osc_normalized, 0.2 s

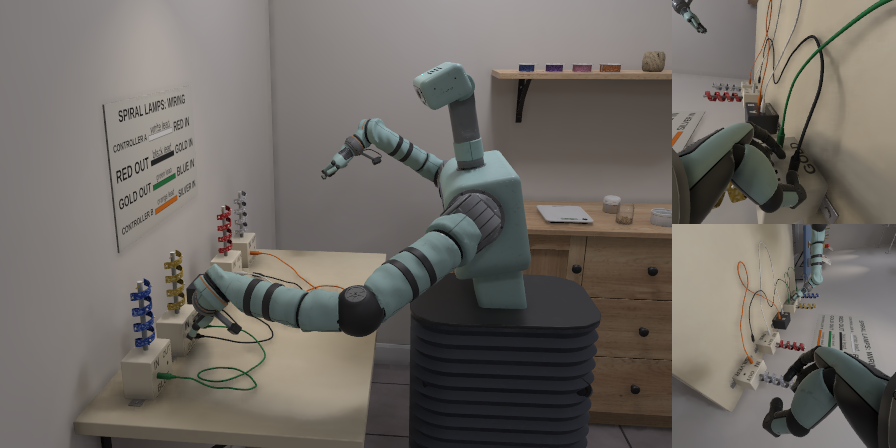R 463 -420 243, 66 -21 -72, 30 95 0, 15, tips 14 20 91, 14 59 92, 5 36 62. L 666 266 45, 59 0 -80, 1 100 0, 12, tips 16 -22 91, 15 -56 92, 6 -37 55. Base. Camera 216 1477 659, 11 -95 -28, -99 -11 0

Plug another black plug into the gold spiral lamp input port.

[0.000, 0.000, 0.000, 0.000, 0.000, 0.000, 0.63, 0.000, 0.000, 0.000, 0.000, 0.000, 0.000, 0.000, 0.000, 0.000, -0.072, 0.015, 0.138, 0.002, 0.000, 0.027, 0.58, -0.002, -0.011, -0.001, 0.002, 0.005, -0.006, -0.003, 0.000, 0.015, 0.000, 0.000, 0.000]
